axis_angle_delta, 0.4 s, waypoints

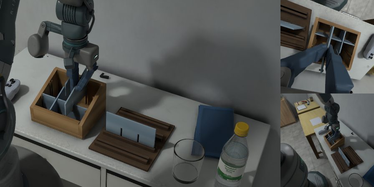R 507 69 116, 1 2 -100, 2 100 2, 3. Camera -361 -442 880, 74 27 -61, 39 -92 6

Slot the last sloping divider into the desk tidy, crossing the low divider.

position: 0.0 0.0 -3.4; rotation: 0.70 0.19 -0.69 1.1; gripper: 0.0
